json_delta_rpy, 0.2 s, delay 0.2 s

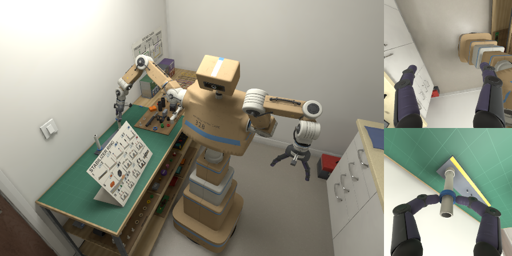R 144 -731 124, 22 -21 -95, 57 82 -5, 29, tips 0 -24 130, 0 22 130. L 221 454 385, 0 0 -100, 0 -100 0, 126, tips 0 75 146, 0 -74 147. Base. Camera 988 417 1164, -65 -39 -65, -52 85 1

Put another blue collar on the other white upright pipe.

{"right": {"position": {"x": 0.2, "y": -0.1, "z": -23.7}, "rotation": {"roll": -0.9, "pitch": -1.5, "yaw": 0.0}, "grip": 0.10}}
